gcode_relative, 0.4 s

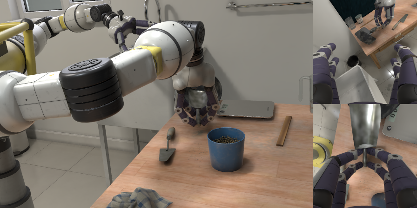R 794 -25 57, 7 24 -97, 99 -12 4, 10, tips 30 -17 234, 29 18 234, -29 20 234, -29 -19 234. L 631 395 247, 66 -57 -49, -74 -55 -37, 202, tips 29 117 235, 29 -117 235, -29 -117 235, -29 117 234. Camera 654 -1218 583, -1 93 -36, 99 -3 -10

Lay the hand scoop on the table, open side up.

T1 G91 G1 X-6.9 Y-19.6 Z1.4 A-6.7 B-1.5 C4.4 S0.0
T2 G91 G1 X-0.2 Y0.0 Z0.0
